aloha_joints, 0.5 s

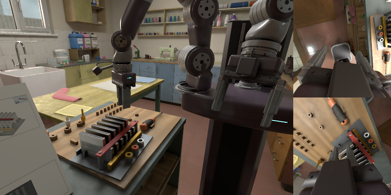R joints 56 1 26 125 0 28 152, 205 -408 141, 0 0 -100, 47 88 0, 28. L joints -50 -7 21 124 -17 28 41, 287 -38 215, 27 -11 -96, -40 -92 0, 94. Torso joints 738. Base. Camera 678 -71 365, -84 -43 -33, -46 89 1
[-0.879, -0.116, 0.358, 2.159, -0.295, 0.491, 0.713, 1.00, 0.982, 0.013, 0.452, 2.182, -0.003, 0.495, 2.657, 0.30, 0.738, 0.000, 0.000, 0.000]

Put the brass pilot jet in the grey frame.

[-0.878, -0.116, 0.358, 2.160, -0.294, 0.491, 0.712, 1.00, 1.125, 0.340, 0.360, 1.780, -0.010, 0.660, 2.024, 0.30, 0.738, 0.000, 0.000, 0.000]
